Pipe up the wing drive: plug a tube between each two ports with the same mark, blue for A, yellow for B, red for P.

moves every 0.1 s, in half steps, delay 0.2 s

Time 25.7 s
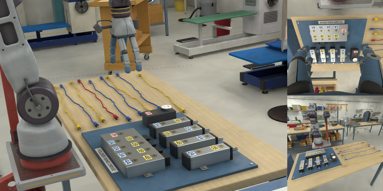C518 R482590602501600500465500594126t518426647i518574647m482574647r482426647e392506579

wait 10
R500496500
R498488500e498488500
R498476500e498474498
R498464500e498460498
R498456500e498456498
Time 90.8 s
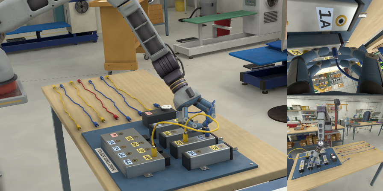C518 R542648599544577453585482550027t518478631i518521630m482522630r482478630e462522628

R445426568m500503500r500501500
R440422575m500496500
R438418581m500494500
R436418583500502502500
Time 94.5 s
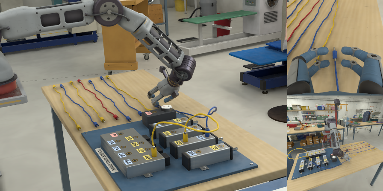C518 R508661709457568559581500558027t518478631i518521630m482522630r482478631e466556655

R500518500t500503500i500495500m500495500r500505500
R500516500t500503500i500495500m500495500r500505500
R500510500t500504500i500495500m500495500r500505500
R500508500t500504499i500495500m500495500r500505500
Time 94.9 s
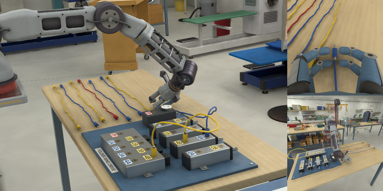C518 R508666709456568558580500561017t518482631i518516630m482516630r482484631e466561655

Rt500504499i500495500m500496500r500505500
Rt500504500i500495500m500496501r500504501
Rt500504500i500495500m500496501r500504501
Rt500504500i500495500m500496500r500504500
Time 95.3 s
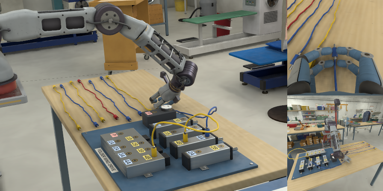C518 R508666709456569558580500561007t518487630i518510630m482511630r482489630e466562655

Rt500504500i500495500m500495500r500505500
Rt500504500i500495500m500495500r500505500
Rt500505500r500505500
Rt500505499m500495500r500506500
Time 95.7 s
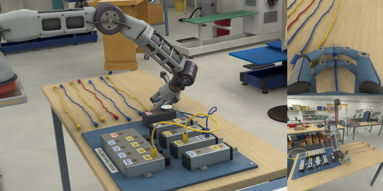C518 R508666709456569558580500561000t518491631i518505631m482509630r482491631e466562655

R496508501t500506499m500499500r500501500
R496498501t500506498i500495498r500501499
R496486501t500507498m500499499
R498458500t500508494i500487491m500489494r500511494
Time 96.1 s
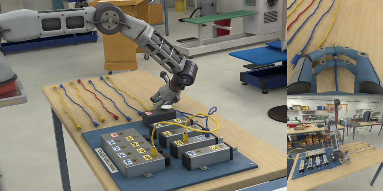C518 R508666709456569558580500560000t518493632i518505633m482508631r482492631e466561655

R502430492t500516486i500474478m500476482r500524482
R503410468498500498500t500523477i500465463m500467469r500533469
R504406440495502495500t500525475i500464460m500465465r500535465
R508408414491502494500t500524477i500464462m500466466
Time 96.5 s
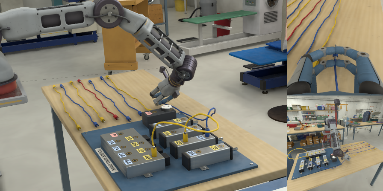C518 R508658709456568558580500560000t518495632i518505632m482508631r482492631e466554655

R508414400491502494500r500535466
R510418394491502494500
R508418391489502492500
R510420394489502492500
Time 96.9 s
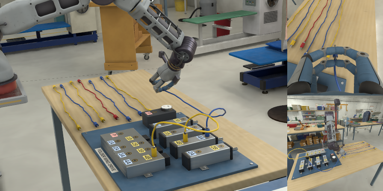C518 R509640693460573555581500559000t518496631i518505632m482507630r482492630e464532646

R510418394489504492500
R510420394489504494500
R508418393489502492500
R510420392489502492500
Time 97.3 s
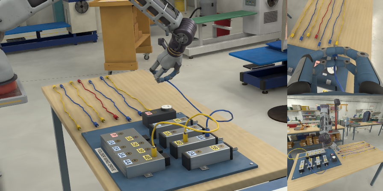C518 R511623670466579551582498557000t518496631i518505632m482507630r482492630e458515634

R510420394489502492500
R510424392489504494500
R510424392491504492500
R511426388491504492500
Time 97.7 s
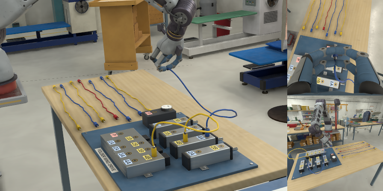C518 R514605645473585545583497555000t518496631i518505632m482507630r482492630e449501621

R511430388489502492500
R512434384489504492500
R510438384489504492500
R510440380489504492500
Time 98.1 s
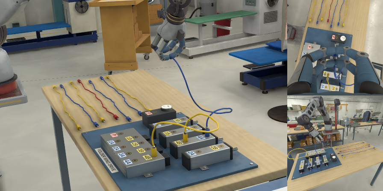C518 R516590622479589540585496553000t518496631i518505632m482507630r482492630e443495612

R512444380488504489500
R511446378488504489500
R510448380490504490500
R511450378490504490500
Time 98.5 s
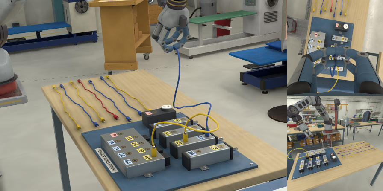C518 R518579600485592535586494551000t518496631i518505632m482507630r482492630e440493605

R511452378490504490500
R505460378486504489500
R494478382482504488500
R469518410477504485500
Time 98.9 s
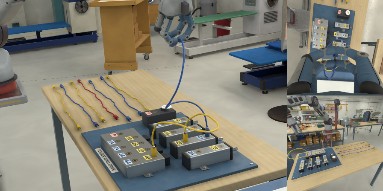C518 R520567572494596528587491548000t518496631i518505632m482507630r482492630e438496592

R448562444473502484500
R431590480471502484500
R426606495470502486500
R422612504468500485500
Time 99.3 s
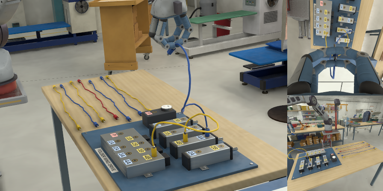C518 R513574555505599512587490548000t518496631i518505632m482507630r482492631e428486592

R423614505468500485500
R427612507470500486500
R433606507470502488500
R449586508476502489500
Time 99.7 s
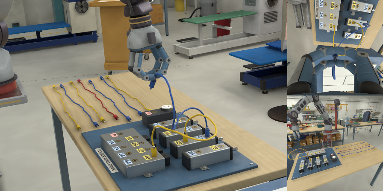C518 R500594554514599493587491549000t518496631i518505632m482507630r482492631e422480596

R468562508482500490500
R480542506487500493500
R486534507489500496500
R489528506491500496500
